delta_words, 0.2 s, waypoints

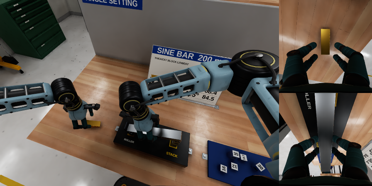R 49 497 182, 33 94 -10, 29 0 96, 27, tips 18 -22 130, 19 22 131, -19 22 131, -19 -22 131. L -248 554 255, 0 100 -1, 5 -1 -100, 44, tips 19 30 131, 19 -30 131, -19 -30 131, -19 30 131. Base. Camera 1514, 0 80 60, 100 0 0

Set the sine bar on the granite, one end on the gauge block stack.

R right 2 down 4 away 2 tipaway 0 close 15t500521492i500467483m500467483r500534483 L right 0 tipaway 0 open 1t500501500i500500500m500500500r500500500 B500500500
